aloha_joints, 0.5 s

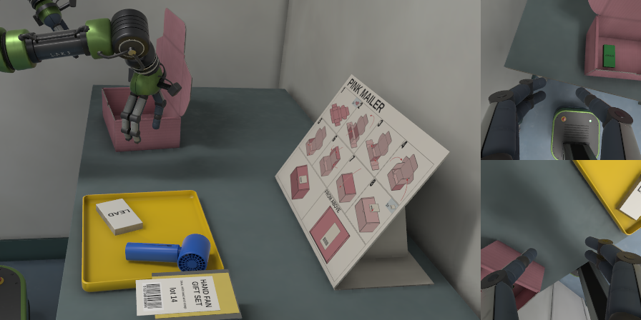R joints 13 7 95 34 -81 123, 537 -266 117, -4 1 -100, -71 -71 2, 74, tips 0 -46 145, 12 45 147, -12 45 147. L joints 17 -21 126 47 -90 68, 424 221 173, 50 0 -87, 0 -100 0, 45, tips 0 32 146, 12 -31 147, -12 -30 147. Torso joints 738. Base. Camera 312 -1374 584, 35 84 -43, 93 -35 9
[0.299, -0.366, 2.194, 0.817, -1.569, 1.191, 0.36, 0.000, 0.032, 0.146, 0.012, -0.031, 0.147, -0.012, -0.030, 0.147, 0.231, 0.119, 1.650, 0.590, -1.422, 2.154, 0.59, 0.000, -0.046, 0.145, 0.012, 0.045, 0.147, -0.012, 0.045, 0.147, 0.738, 0.000, 0.000, 0.000]

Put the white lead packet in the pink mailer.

[0.298, -0.365, 2.194, 0.816, -1.569, 1.192, 0.36, 0.000, 0.032, 0.146, 0.012, -0.031, 0.147, -0.012, -0.030, 0.147, 0.527, 0.051, 1.771, 0.552, -1.415, 2.232, 0.59, 0.000, -0.046, 0.145, 0.012, 0.045, 0.147, -0.012, 0.045, 0.147, 0.738, 0.000, 0.000, 0.000]
